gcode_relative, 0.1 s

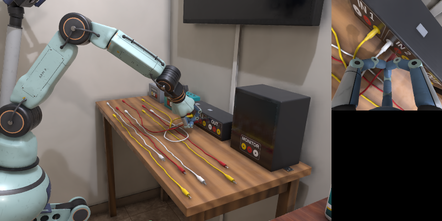R 615 -147 35, 54 19 -82, 28 -96 -4, 0, tips 0 -9 133, 5 3 130, -7 6 134. Base. Camera 45 -1046 436, 42 85 -31, 90 -44 1

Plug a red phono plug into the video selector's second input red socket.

G91 G1 X2.4 Y-0.1 Z0.4 A0.0 B0.0 C0.0 S3.9
